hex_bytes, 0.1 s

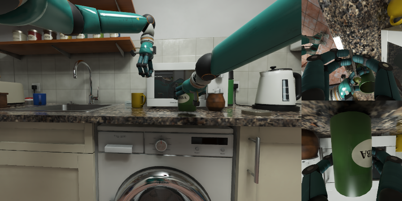R 173 1 532, 4 34 94, -100 1 4, 73, tips 0 -45 145, 12 46 146, -12 44 146. L -18 -81 512, -1 100 1, 37 -1 93, 4, tips 0 10 129, 12 -14 130, -12 -7 130. Camera 81, 0 5 100, 100 0 0

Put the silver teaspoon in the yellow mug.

7CC7E87D68477F97818A7800800800800800800800800800800800800800800800FEC800800800800800800800800800
